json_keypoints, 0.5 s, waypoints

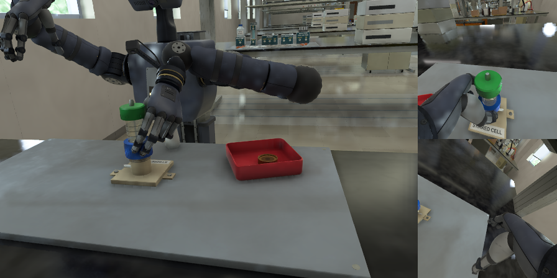R 518 -72 261, 0 0 -100, 100 0 0, 96, tips 15 -12 123, 21 106 124, 4 106 125, -13 107 122, -28 104 102. L 557 204 76, 34 -41 -85, -78 -63 -1, 53, tips 15 -14 125, 24 -81 125, 6 -81 125, -10 -40 66, -22 -39 60. Camera 1058 588 301, -86 -38 -35, -39 92 -6
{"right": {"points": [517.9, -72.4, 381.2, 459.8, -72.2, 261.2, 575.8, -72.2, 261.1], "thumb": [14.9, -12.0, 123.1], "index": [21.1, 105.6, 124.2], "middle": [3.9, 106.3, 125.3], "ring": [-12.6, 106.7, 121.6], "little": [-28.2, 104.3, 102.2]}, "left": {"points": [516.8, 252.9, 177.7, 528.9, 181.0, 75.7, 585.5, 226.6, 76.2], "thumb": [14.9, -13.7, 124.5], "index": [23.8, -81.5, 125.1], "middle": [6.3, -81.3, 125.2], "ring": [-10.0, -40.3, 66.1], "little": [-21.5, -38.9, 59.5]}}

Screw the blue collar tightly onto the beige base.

{"right": {"points": [518.3, -71.4, 381.1, 460.2, -71.3, 261.2, 576.2, -71.3, 261.1]}, "left": {"points": [566.7, 268.4, 176.1, 533.3, 208.5, 74.1, 586.5, 203.3, 73.7], "thumb": [16.6, -43.5, 117.4], "index": [22.6, -63.4, 122.8], "middle": [5.9, -64.5, 121.3], "ring": [-10.0, -40.2, 61.0], "little": [-20.5, -39.9, 55.3]}}
